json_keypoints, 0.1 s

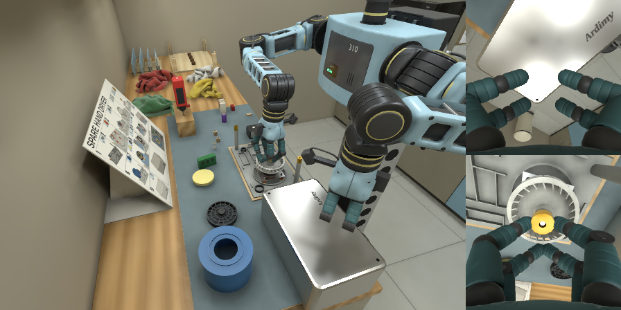R 407 110 960, 10 2 -100, -24 97 -1, 20, tips 19 -19 130, 19 17 130, -19 5 127, -19 -5 127. L 382 414 1044, 0 -1 -100, -74 -67 0, 28, tips 19 22 110, 19 -22 109, -19 -22 109, -19 22 109. Base. Camera 655 659 1440, -20 -76 -62, -96 28 -3
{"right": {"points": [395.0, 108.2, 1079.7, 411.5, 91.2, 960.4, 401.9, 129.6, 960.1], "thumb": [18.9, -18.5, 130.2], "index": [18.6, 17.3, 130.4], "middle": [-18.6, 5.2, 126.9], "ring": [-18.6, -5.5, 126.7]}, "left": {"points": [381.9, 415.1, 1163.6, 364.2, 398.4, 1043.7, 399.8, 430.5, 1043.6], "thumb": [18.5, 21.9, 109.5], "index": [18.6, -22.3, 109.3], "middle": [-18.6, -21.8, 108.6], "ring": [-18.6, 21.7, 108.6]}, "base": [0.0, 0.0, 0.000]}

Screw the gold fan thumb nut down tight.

{"right": {"points": [395.6, 108.7, 1079.0, 410.5, 98.9, 959.7, 404.5, 122.8, 959.6], "thumb": [18.9, -9.1, 126.7], "index": [18.6, 2.3, 123.9], "middle": [-18.6, -2.3, 122.9], "ring": [-18.6, 2.0, 122.7]}, "left": {"points": [382.4, 415.3, 1163.4, 364.7, 398.6, 1043.5, 400.2, 430.6, 1043.3], "thumb": [18.5, 22.7, 109.4], "index": [18.6, -22.7, 109.2], "middle": [-18.6, -21.9, 108.5], "ring": [-18.6, 21.8, 108.5]}, "base": [0.0, 0.1, 0.000]}
